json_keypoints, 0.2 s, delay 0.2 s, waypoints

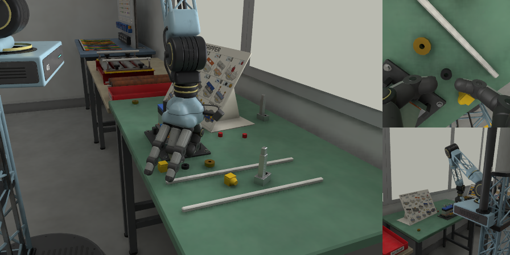R 526 -245 31, 0 0 -100, -66 -75 0, 26, tips 0 -26 158, 30 124 157, 0 23 161, -30 124 157. Base. Camera 371 -1009 423, 20 91 -36, 98 -21 1
{"arm": {"points": [526.2, -246.0, 151.1, 541.2, -228.2, 31.2, 510.9, -262.7, 31.0], "thumb": [0.0, -25.9, 158.3], "index": [30.3, 124.3, 157.2], "middle": [0.0, 23.3, 160.5], "ring": [-30.3, 124.2, 157.3]}, "base": [0.0, 0.0, 0.000]}

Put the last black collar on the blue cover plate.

{"arm": {"points": [525.0, -246.7, 127.4, 540.2, -228.7, 7.5, 509.6, -263.6, 7.3], "thumb": [0.0, -26.4, 158.3], "index": [30.3, 124.2, 157.3], "middle": [0.0, 23.0, 160.4], "ring": [-30.3, 123.6, 157.7]}, "base": [0.1, 0.0, 0.001]}
